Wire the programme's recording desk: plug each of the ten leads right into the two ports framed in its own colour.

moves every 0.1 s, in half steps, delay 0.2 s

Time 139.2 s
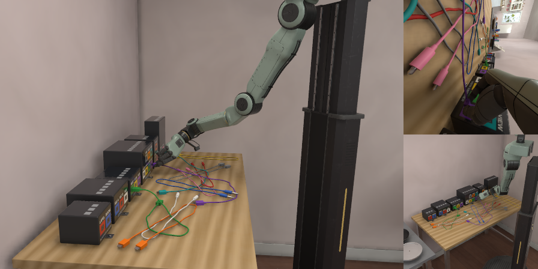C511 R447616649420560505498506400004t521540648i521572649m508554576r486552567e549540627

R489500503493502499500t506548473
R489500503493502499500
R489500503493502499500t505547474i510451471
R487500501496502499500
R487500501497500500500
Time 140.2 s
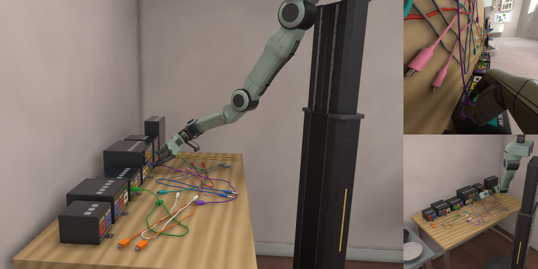C511 R447616650421562501497497400003t521542647i522574650m508554576r486552567e546537631

hold
R487502501
Rt505545475i510450470
hold
hold
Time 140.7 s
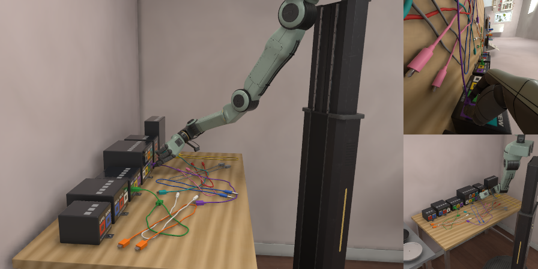C511 R447616650421562501497497400003t521542647i522573650m508554576r486552567e546537631

R487500501499502499500t506547474i511449469
R486500503497502497500
R486500503497502497500
R486498503497502497500i512448468
R487500504496502499500
R487500504
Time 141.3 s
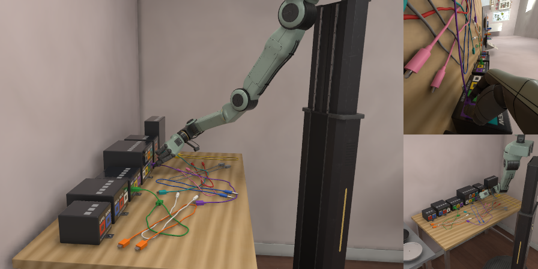C511 R446616650423564500495495400002t521543647i521575650m508554576r486552567e545536631

R487500504499502499500
hold
Rt505544475i512446467
hold
R487500501
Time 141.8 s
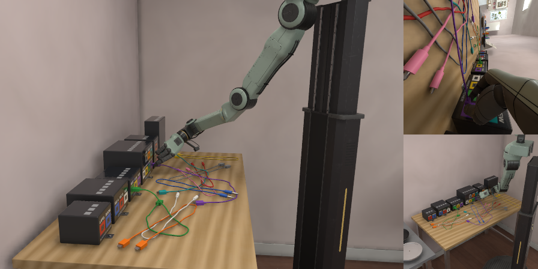C511 R446616650423564499494493400002t521544647i521575650m508554576r486552567e544535632

hold
hold
hold
R489502503
hold
hold
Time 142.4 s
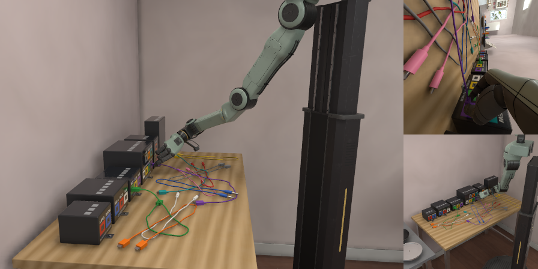C511 R446616650423564500494493400002t521544647i521576650m508554576r486552567e544536632

hold
R489500503501502501500
R487500504501504501500
R487502504
R487502504501504501500
R486502506
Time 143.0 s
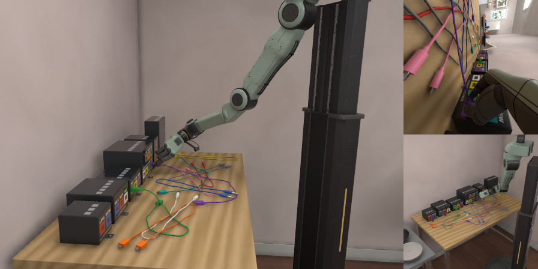C511 R446616650423564501493493400002t520544647i521576650m508554576r486552567e545536632

hold
R486500509499498501500t505542476i512444466
hold
R484500507501500501500
R486500506
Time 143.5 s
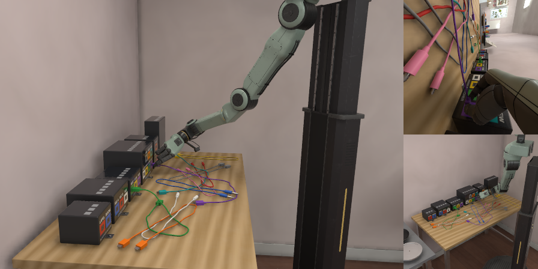C511 R446616650423564500494492401001t520545646i521577650m508554576r486552567e544535633

hold
R486500503
Rt505541477i512443465
hold
hold
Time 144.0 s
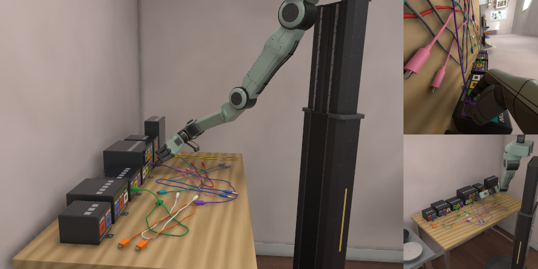C511 R446616650423563500494492400001t520545646i521577650m508554576r486552567e544535633

hold
R486500506
hold
R486500509
hold
R484500504t505540478
hold
R484500501
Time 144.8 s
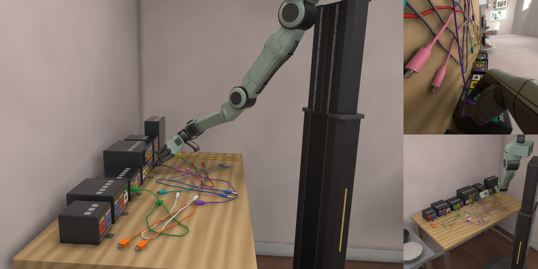C511 R446616651423563500494492400001t520546646i521577650m508554576r486552567e543535633

R483500500
R484500499
Rt507544474i511446469
R484500501
R484500504
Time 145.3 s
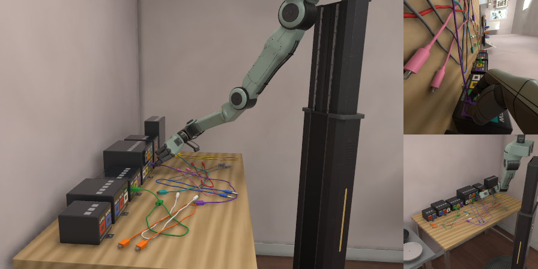C511 R446616650423563500494492400001t520545646i521577649m508554576r486552567e544535632

R484500507
R486500509t505542476i511444468
R486500506
hold
R486502503t504539477i512442467
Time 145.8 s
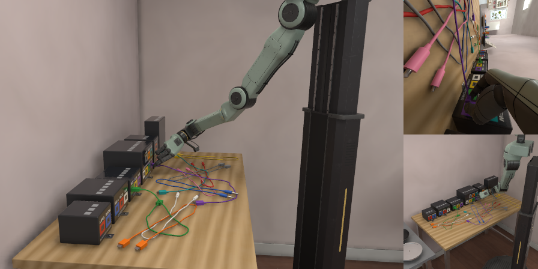C511 R446616651423563500494492400000t522548645i521579650m508554576r486552567e543535633

hold
hold
R486500503t504538479i512444470
R487500501t503535481i511446472
Rt502534482i510448474
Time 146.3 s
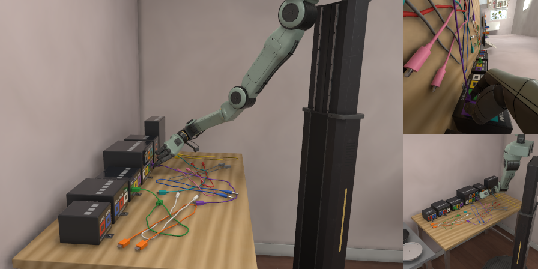C511 R446616651423563500494492400000t522548645i520580650m508554576r486552567e543534633

R490500501t502533483i510449475
Rt502532484
Rt502532484i509450476
Rt502531484
hold
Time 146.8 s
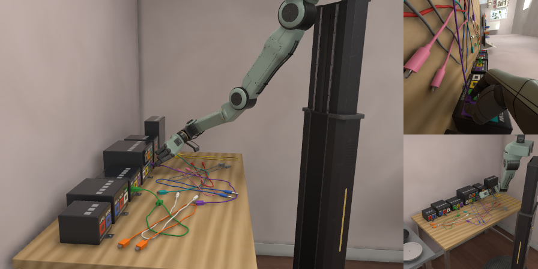C511 R446616651423563500494492400000t521547646i521579650m508554576r486552567e544535633

hold
Rt501530485i508452477
R492500503t501530486i508453478
R493500501
R493502501i508454479
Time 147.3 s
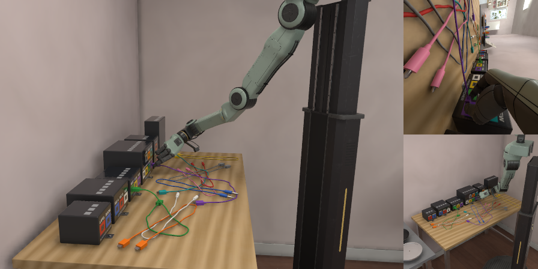C511 R446616651423563500494492400000t521547646i521578650m508554576r486552567e544535633

R493502501
hold
R493500501
hold
Rt503533484i508457479
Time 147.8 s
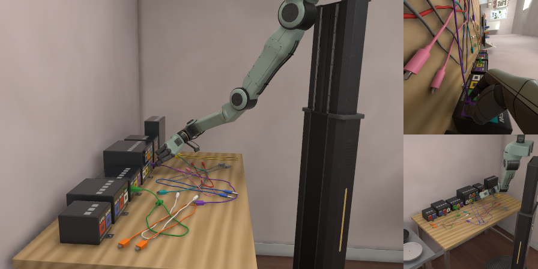C511 R446616650422563500494492400002t520545647i521576650m508554575r486552567e545536632

hold
hold
hold
R496502504
R496500507
hold
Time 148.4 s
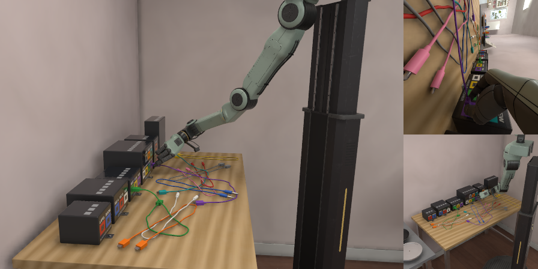C511 R446616650422563500494492400002t520544647i522576650m508554575r486552567e545536632

hold
R494500506499496499500
R494500506497492497500
R494500506499494499500
hold
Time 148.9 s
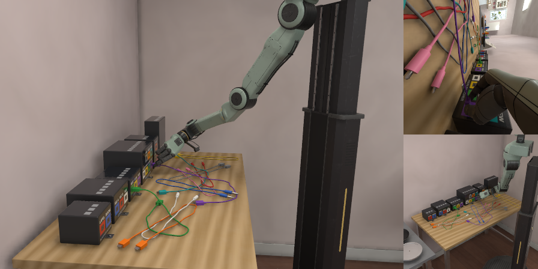C511 R446616651423563498495492400002t520544647i522576650m508554575r486552567e543534634

R496498501501500499500
hold
hold
hold
hold
